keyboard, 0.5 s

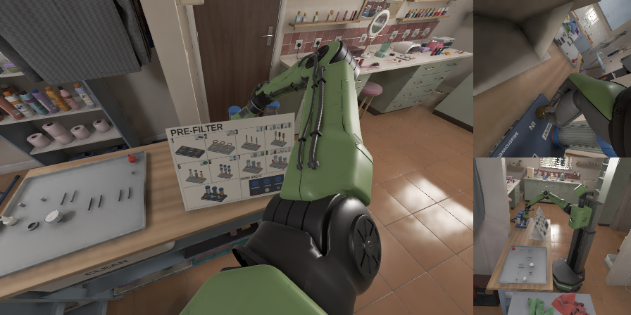R 12 489 586, -9 97 23, -91 2 -42, 6, tips 16 31 124, 15 61 125, 7 45 63, -10 44 56. Base. Head -49 48. Camera 562, 0 75 66, 100 0 0

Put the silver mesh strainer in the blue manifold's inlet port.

> z9 thumb 0 -10 1 index 0 11 1 middle 0 0 2 ring 0 -1 2
